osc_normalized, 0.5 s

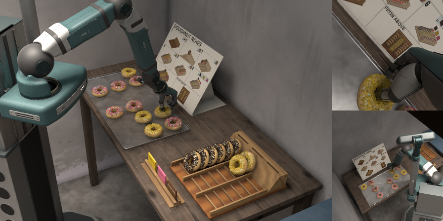R 364 470 808, -3 -4 -100, 57 82 -5, 20, tips 15 22 125, 15 72 126, 7 44 74. Base. Camera 836 -1047 1903, -25 78 -57, 95 31 1

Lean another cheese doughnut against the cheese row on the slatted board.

[0.000, 0.000, 0.000, 0.000, 0.000, 0.000, 1.00, 0.004, 0.065, -0.010, 0.009, -0.083, -0.013, 0.000, -0.001, -0.014, 0.000, 0.000, 0.000]
